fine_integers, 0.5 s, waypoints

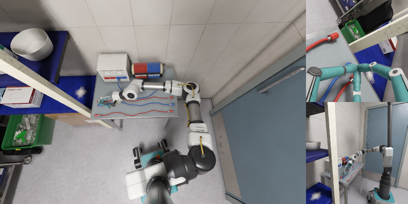R 579 253 55, 19 85 -49, 90 6 44, 0, tips 0 -6 200, 4 3 200, -6 3 200. Base. Camera 149 -20 944, 34 -10 -93, -28 -96 0
57873,25254,5490,-14242,-19484,-12843,0,0,-554,19992,420,297,20016,-574,333,19968,0,0,0

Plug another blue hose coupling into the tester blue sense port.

57484,23836,4405,-14297,-19452,-12857,1542,0,-1488,19971,1235,717,19996,-1273,729,19972,-2,1,0
